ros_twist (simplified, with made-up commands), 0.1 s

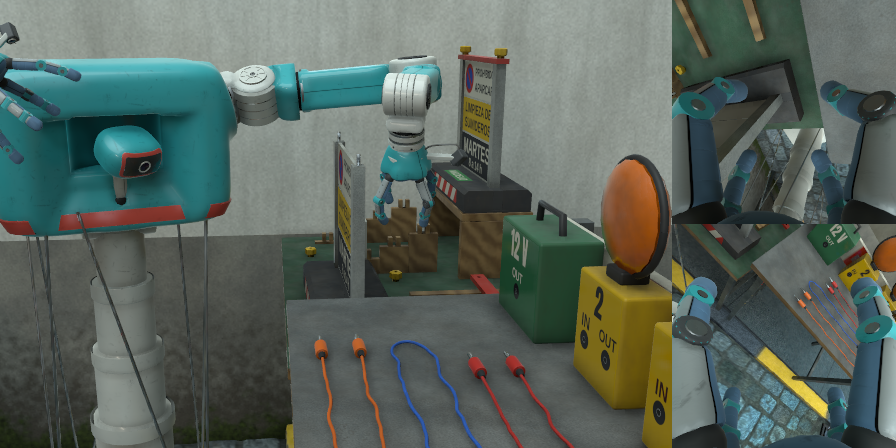R 339 -119 1186, 13 78 -61, 98 -19 -3, 126, tips 0 -73 123, 72 0 123, 0 72 123, -72 0 123. L 362 452 1003, -29 16 -94, 94 22 -25, 79, tips 0 47 123, 47 0 123, 0 -46 123, -46 0 123. Base. Camera 1468 -127 1300, -90 36 -25, 38 93 0

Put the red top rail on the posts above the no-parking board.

right_twist: {linear: {x: 0.000, y: 0.000, z: 0.000}, angular: {x: 0.00, y: 0.00, z: 0.00}}
right_gripper: {position: 0.126}
right_thumb: {thumb_x: 0.000, thumb_y: 0.000, thumb_z: 0.000}
right_index: {index_x: 0.000, index_y: 0.000, index_z: 0.000}
right_middle: {middle_x: 0.000, middle_y: 0.000, middle_z: 0.000}
right_ring: {ring_x: 0.000, ring_y: 0.000, ring_z: 0.000}
left_twist: {linear: {x: -0.015, y: 0.024, z: -0.013}, angular: {x: -0.02, y: -0.04, z: 0.00}}
left_gripper: {position: 0.079}
left_thumb: {thumb_x: 0.000, thumb_y: 0.000, thumb_z: 0.000}
left_index: {index_x: 0.000, index_y: 0.000, index_z: 0.000}
left_middle: {middle_x: 0.000, middle_y: 0.000, middle_z: 0.000}
left_ring: {ring_x: 0.000, ring_y: 0.000, ring_z: 0.000}
cmd_vel: {linear: {x: 0.000, y: 0.000}, angular: {z: 0.00}}
